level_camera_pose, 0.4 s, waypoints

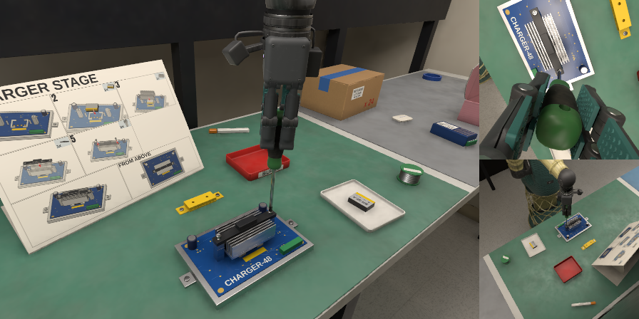R 65 205 438, 0 100 1, 5 -1 100, 31. Base. Camera 440, 1 51 86, 100 -3 0
R516551359500600501505499600031 B500500500

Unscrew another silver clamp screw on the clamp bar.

R517552359499600500420499561000
